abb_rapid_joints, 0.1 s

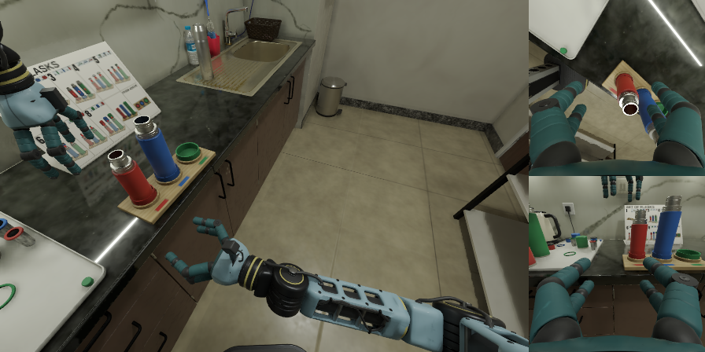R joints 20 28 -73 121 -32 -15 148, 340 153 937, 43 90 0, 90 -43 0, 69, tips 19 -42 131, 19 43 132, -19 42 131, -19 -43 132. L joints 111 67 -90 92 -81 108 41, 469 375 1085, 2 0 -100, 97 25 2, 91, tips 19 54 131, 19 -53 131, -19 -54 131, -19 54 131. Torso joints 667. Base. Camera 132 -1 1367, 68 -2 -74, -3 -100 0
T_ROB_R: MoveAbsJ [20.0,28.2,-73.3,120.6,-32.2,-15.3,148.4], vmax, fine, tool0;
T_ROB_R: g_MoveTo 68.9;
T_ROB_R: Set_thumb [18.6,-42.4,131.2];
T_ROB_R: Set_index [18.6,42.7,131.6];
T_ROB_R: Set_middle [-18.6,42.1,131.4];
T_ROB_R: Set_ring [-18.6,-42.7,131.6];
T_ROB_L: MoveAbsJ [110.9,67.0,-89.7,92.2,-81.4,108.2,41.3], vmax, fine, tool0;
T_ROB_L: g_MoveTo 90.9;
T_ROB_L: Set_thumb [18.7,53.7,131.3];
T_ROB_L: Set_index [18.6,-53.4,131.0];
T_ROB_L: Set_middle [-18.6,-53.6,131.2];
T_ROB_L: Set_ring [-18.6,53.5,131.1];
Set_torso [667.2];
Set_base [0.0,0.0,0.0];

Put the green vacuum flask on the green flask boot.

T_ROB_R: MoveAbsJ [19.8,28.1,-73.2,120.6,-32.4,-15.3,148.5], vmax, fine, tool0;
T_ROB_R: g_MoveTo 68.8;
T_ROB_R: Set_thumb [18.6,-42.2,131.2];
T_ROB_R: Set_index [18.6,42.9,131.6];
T_ROB_R: Set_middle [-18.6,43.0,131.6];
T_ROB_R: Set_ring [-18.6,-42.9,131.6];
T_ROB_L: MoveAbsJ [111.0,82.1,-89.7,104.2,-81.9,109.6,38.7], vmax, fine, tool0;
T_ROB_L: g_MoveTo 91.0;
T_ROB_L: Set_thumb [18.3,54.3,130.5];
T_ROB_L: Set_index [18.6,-53.9,131.0];
T_ROB_L: Set_middle [-18.6,-54.2,131.1];
T_ROB_L: Set_ring [-18.6,53.2,131.1];
Set_base [0.1,-0.1,0.0];
